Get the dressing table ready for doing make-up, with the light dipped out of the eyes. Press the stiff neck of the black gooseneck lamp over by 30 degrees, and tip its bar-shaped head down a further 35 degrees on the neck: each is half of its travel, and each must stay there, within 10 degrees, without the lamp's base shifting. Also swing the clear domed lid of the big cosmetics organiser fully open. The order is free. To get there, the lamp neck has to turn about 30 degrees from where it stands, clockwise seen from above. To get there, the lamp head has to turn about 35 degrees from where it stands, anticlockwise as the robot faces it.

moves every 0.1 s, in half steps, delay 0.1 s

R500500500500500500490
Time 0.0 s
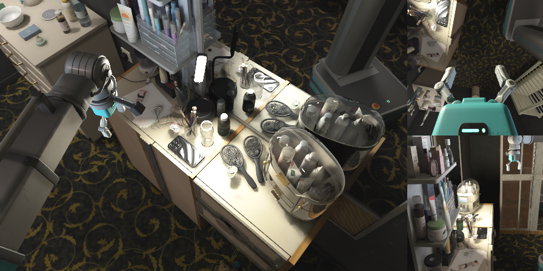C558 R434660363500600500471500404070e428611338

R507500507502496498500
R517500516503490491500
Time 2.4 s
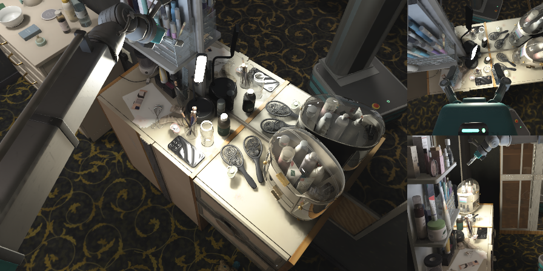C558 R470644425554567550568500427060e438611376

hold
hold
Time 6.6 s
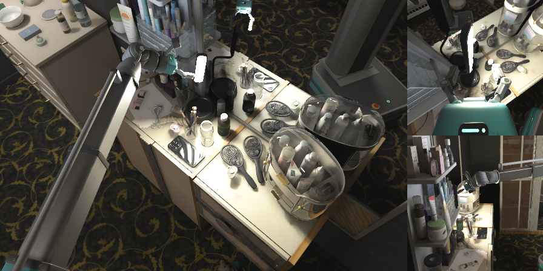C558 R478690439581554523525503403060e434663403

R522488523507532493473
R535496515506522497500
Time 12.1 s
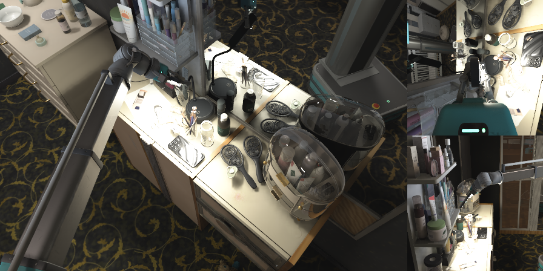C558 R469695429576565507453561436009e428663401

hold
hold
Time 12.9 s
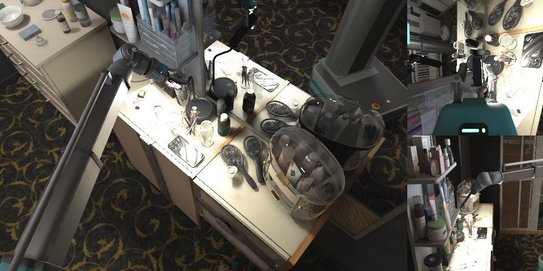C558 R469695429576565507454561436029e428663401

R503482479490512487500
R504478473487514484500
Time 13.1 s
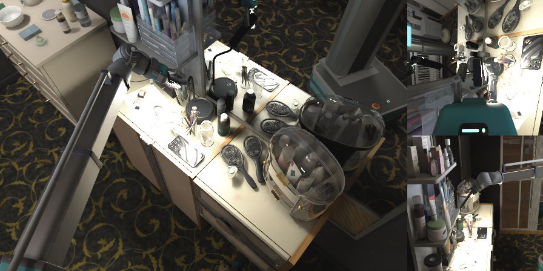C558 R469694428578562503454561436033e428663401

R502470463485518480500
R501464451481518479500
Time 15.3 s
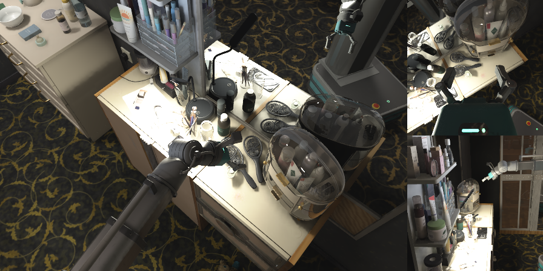C558 R518694355571563531534508406069e470663318

R573508446488482502500
R558506457490484502500
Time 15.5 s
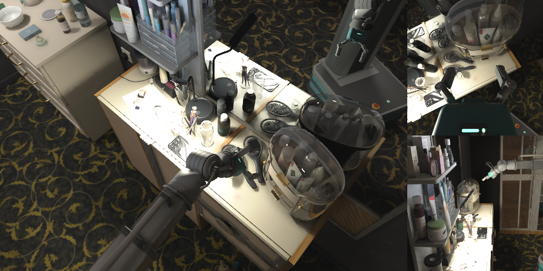C558 R527695348568565534541504409069e479663311

R539506468494488501500
R527504478496492501500
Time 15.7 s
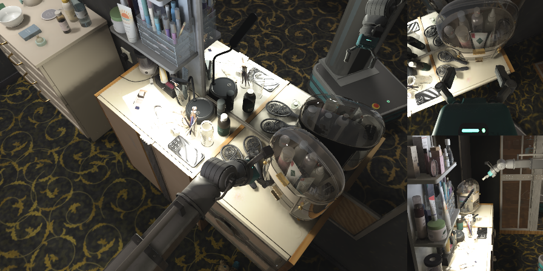C558 R535696342565567536548501412069e488663304

R514502488
hold
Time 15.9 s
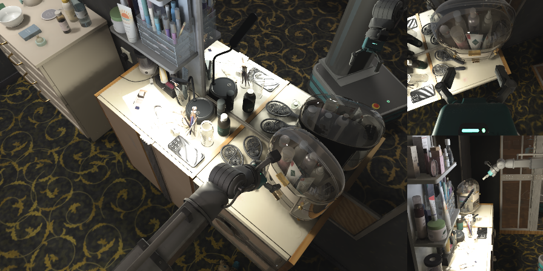C558 R537696340564567537550500413069e489663303

R500500500
R500500500500500500500
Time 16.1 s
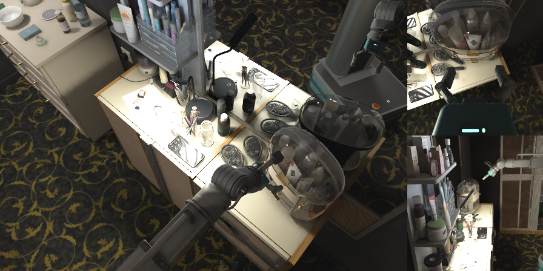C558 R538696340564568537550500414069e490663303

hold
hold
R500506500e500506502
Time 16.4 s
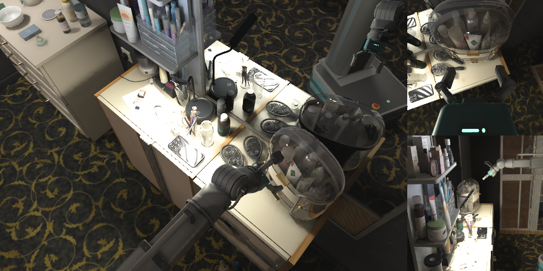C558 R538696340564568537550500414069e490663303

R500518500e500518502
R500530502e500530502
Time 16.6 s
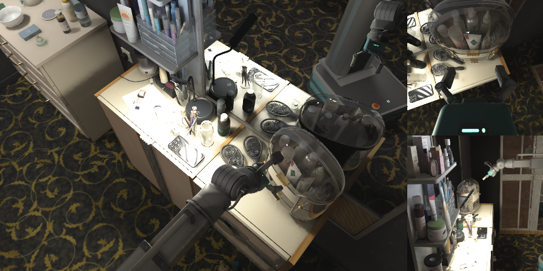C558 R538697340564568537550500414069e490664303

R500542502e500538502
R500552500e502544502
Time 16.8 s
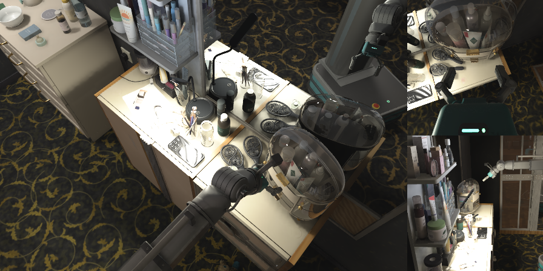C558 R538701340564568537550500414069e490667303

R500558498e502546502
R500556500e502544502
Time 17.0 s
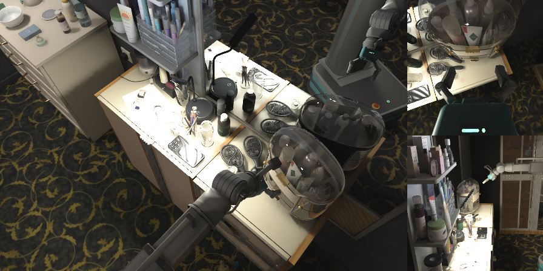C558 R538708340563569537550500414069e490674303

R500554500e502544502
R500552500e500544500
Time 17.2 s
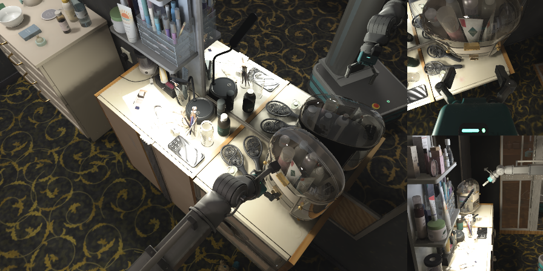C558 R538713340563569536550500414069e490679303

R500552498e500544500
R500552500e500544500
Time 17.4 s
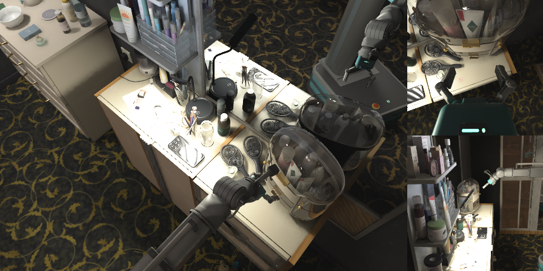C558 R538717340563569536550500414069e490682303

R500552500e500544502
R500552500e500544502
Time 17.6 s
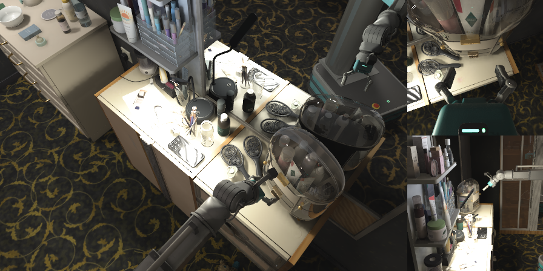C558 R538722340563569536550500414069e490687303

R500552500e500544500
R500552500e500544500
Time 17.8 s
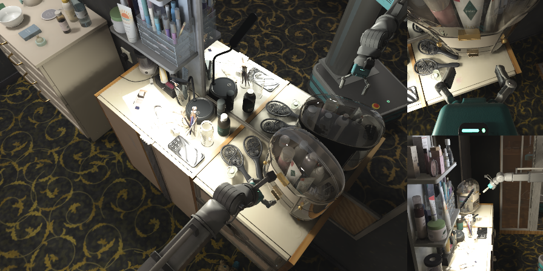C558 R538727340563569536550500414069e490692303

R500552500e500544500
R500546500e498544498
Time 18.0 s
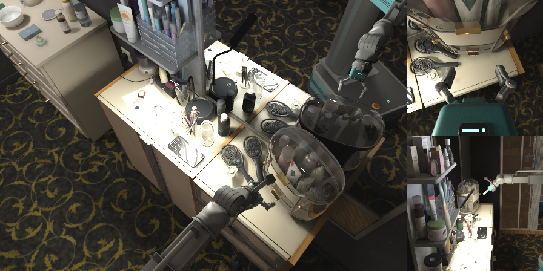C558 R538732340563569536550500414069e490697303

R500536500e496540499
R498522500e496524499
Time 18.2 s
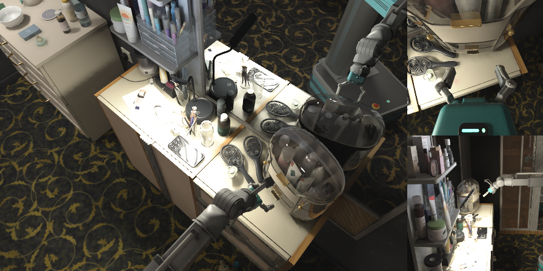C558 R538736340563568537550500414069e490702303

hold
R500498500
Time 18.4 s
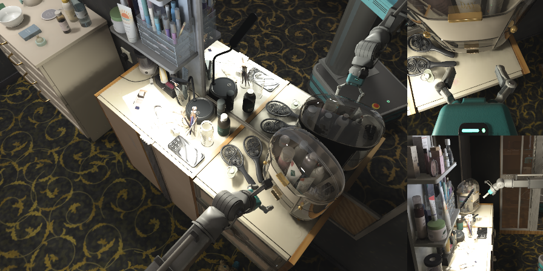C558 R538738340564568537550500414069e490705303

hold
hold
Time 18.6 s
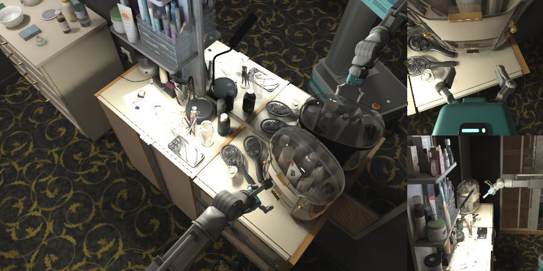C558 R538738340564568537550500414069e490705303

R509494509502500498460
R521488519503500493460
